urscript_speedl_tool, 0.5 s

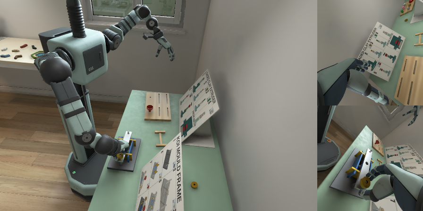R -132 703 551, 1 100 0, 44 0 90, 34, tips 13 16 104, 20 62 105, 5 63 106, -9 34 56. L 60 462 1104, 0 100 0, -90 0 43, 81, tips 13 10 103, 18 -89 104, 3 -89 105, -11 -90 102. Base. Camera 792, 3 60 80, 100 -6 0

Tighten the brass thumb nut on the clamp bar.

speedl(in_tool([0.002, 0.003, 0.002, -0.01, -0.01, -2.00]), a=5) # right
rq_move(147) # right
set_thumb([0.000, 0.000, 0.000]) # right
set_index([0.000, 0.000, 0.000]) # right
set_middle([0.000, 0.000, 0.000]) # right
set_ring([0.000, 0.000, 0.000]) # right
speedl(in_tool([0.000, 0.000, 0.000, 0.00, 0.00, 0.00]), a=5) # left
rq_move(0) # left
set_thumb([0.000, 0.000, 0.000]) # left
set_index([0.000, 0.000, 0.000]) # left
set_middle([0.000, 0.000, 0.000]) # left
set_ring([0.000, 0.000, 0.000]) # left
set_base([0.000, 0.000, 0.000])
